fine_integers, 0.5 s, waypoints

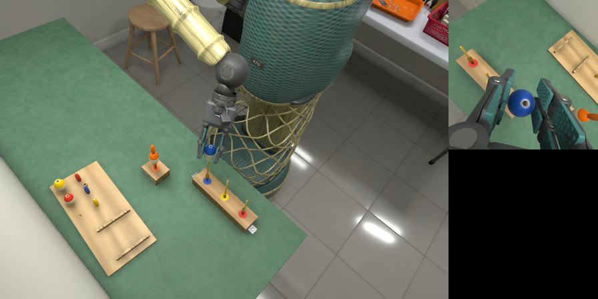R 622 161 1022, 47 24 -85, 47 -88 2, 34. Base. Camera 1005 439 1735, -48 -30 -82, -67 73 13
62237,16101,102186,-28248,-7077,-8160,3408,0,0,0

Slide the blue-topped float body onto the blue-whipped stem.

62258,16115,98070,-28243,-7077,-8158,2934,8,0,1
